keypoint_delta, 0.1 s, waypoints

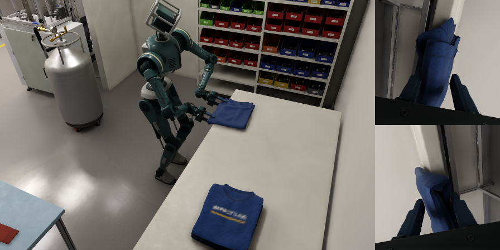R 139 1353 1732, 88 22 -42, -21 98 7, 45. L 236 1349 1921, 89 21 -40, 20 -98 -8, 44. Base. Camera 2156, -2 63 78, 100 3 0

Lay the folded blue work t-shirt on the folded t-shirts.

R500499500500506500501497499 L500500500501502500500501500 B501500500
